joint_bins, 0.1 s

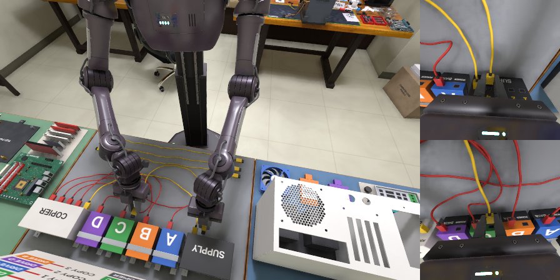R joints 21 20 -34 75 -25 -63 68, 578 -171 811, 38 -9 -92, 21 98 -1, 17. L joints 30 0 -21 52 -16 -63 24, 632 87 810, 29 -5 -96, 20 98 1, 17. Torso joints 839. Base. Camera 782 101 1540, -58 0 -82, -1 100 1

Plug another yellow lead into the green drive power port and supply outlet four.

129 128 128 126 128 129 128 0 130 127 128 125 129 129 128 0 128 128 128 128
